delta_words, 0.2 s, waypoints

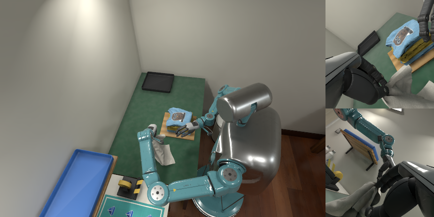R 62 1034 590, -74 62 -27, -57 -79 -23, 44, tips 15 17 124, 21 76 125, 4 76 126. L -106 997 569, 0 100 5, -10 5 -99, 0, tips 17 -42 122, 21 -57 125, 4 -53 123. Base. Camera 1195, -4 78 62, 100 5 0

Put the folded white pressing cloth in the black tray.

R left 6 down 12 near 10 tipaway 2 ccw 4 tipright 5 close 1t500500500i500499500m500499500 L right 0t500490496i499510496m500501500 B500500500
